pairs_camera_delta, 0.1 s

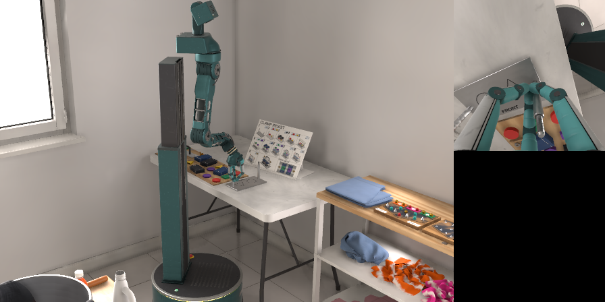R 47 159 3373, 2 95 31, -95 -8 29, 0, tips 0 -9 152, 7 4 154, -5 3 151. Base. Camera 1288, 0 -95 -32

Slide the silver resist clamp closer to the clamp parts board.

position x=-5 y=-1 z=+3 rotation rx=+0.3 ry=+0.1 rz=+0.7 thumb thumb_x=+0 thumb_y=+4 thumb_z=-1 index index_x=-6 index_y=-3 index_z=-4 middle middle_x=+2 middle_y=-1 middle_z=-1 | base forward=+0 left=+0 turn_left=+0.0
